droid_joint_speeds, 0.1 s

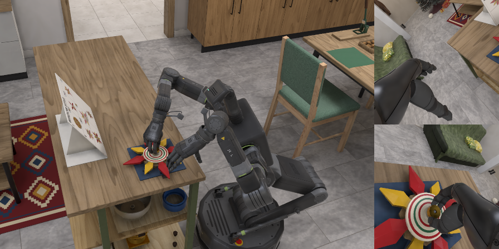R joints 130 35 -86 111 94 -64 24, 517 -13 846, 0 0 -100, 57 82 0, 23, tips 16 27 124, 24 65 125, 6 65 125, -10 40 64, -21 39 57. L joints 164 60 -82 95 100 -110 37, 459 327 1083, 0 0 -100, -100 0 0, 96, tips 15 12 123, 21 -106 124, 4 -106 125, -13 -107 122, -28 -104 102. Torso joints 64. Base. Camera 719 1315 2103, -20 -75 -63, -98 21 5

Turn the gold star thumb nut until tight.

[0.26, -0.15, -0.32, 0.25, -0.64, -0.20, 1.64, 0.92, 0.000, 0.000, 0.000, 0.003, -0.010, 0.000, 0.000, 0.000, 0.000, 0.000, 0.000, 0.000, 0.000, 0.000, 0.000, -0.06, 0.03, -0.02, 0.05, -0.01, 0.05, 0.01, 0.00, 0.000, 0.000, 0.000, 0.000, 0.000, 0.000, 0.000, 0.000, 0.000, 0.000, 0.000, 0.000, 0.000, 0.000, 0.000, 0.014, 0.000, 0.000, 0.00]
